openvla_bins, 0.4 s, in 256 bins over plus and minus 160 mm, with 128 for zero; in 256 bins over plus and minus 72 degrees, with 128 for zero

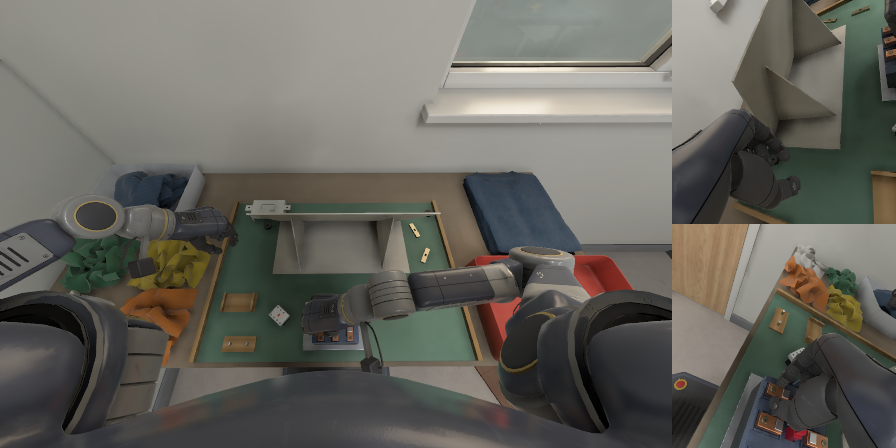R -35 251 517, -5 64 77, -100 -8 0, 3, tips 15 33 124, 16 59 126, 7 44 65, -10 41 57, -22 41 52. L -266 53 538, 0 53 85, -82 49 -30, 9, tips 15 -29 125, 15 -64 126, 6 -43 74, -10 -41 66, -21 -39 60. Base. Head 0 58. Camera 1472, 0 -53 -85

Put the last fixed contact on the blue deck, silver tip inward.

128 128 128 128 128 128 27 128 124 128 127 132 128 128 128 128 128 128 128 128 128 128 128 128 128 128 128 128 24 128 128 128 128 128 128 128 128 128 128 128 128 128 128 128 128 128 128 128 128
